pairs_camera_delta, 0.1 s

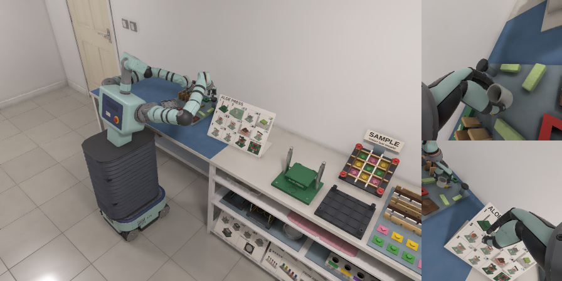R 3 -271 1882, -3 79 61, 61 -46 64, 1, tips 13 29 105, 14 49 105, 5 36 62. L -104 -309 2292, -3 79 61, -93 19 -30, 36, tips 12 -13 105, 18 -62 106, 3 -61 105. Base. Camera 1240, 3 -79 -61

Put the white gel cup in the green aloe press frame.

R: position x=+0 y=+0 z=+0 grip=+1 thumb thumb_x=+0 thumb_y=+0 thumb_z=+0 index index_x=+0 index_y=-1 index_z=+0 middle middle_x=+0 middle_y=+0 middle_z=+0 | L: position x=-1 y=-1 z=-2 grip=-15 thumb thumb_x=+1 thumb_y=-7 thumb_z=-1 index index_x=-1 index_y=+6 index_z=-1 middle middle_x=+1 middle_y=+2 middle_z=+0 | base forward=+0 left=+0 turn_left=+0.0
